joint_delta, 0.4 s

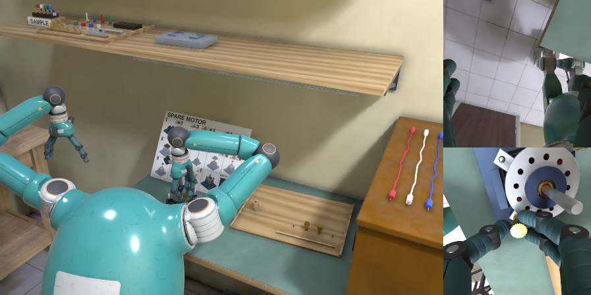R joints 120 59 -57 130 -69 101 -53, 344 -91 980, 5 -2 -100, 91 -42 6, 11, tips 0 -16 146, 12 9 147, -12 15 147. L joints 125 109 -54 121 -51 115 -37, 320 341 1095, 0 0 -100, 0 -100 0, 126, tips 0 75 145, 12 -74 147, -12 -74 147. Torso joints 377. Camera -834 -500 1815, 86 20 -46, 22 -98 0

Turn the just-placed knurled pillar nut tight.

R500500500500500500500489t500521490i500485493m500483493 L500500500500500500501500
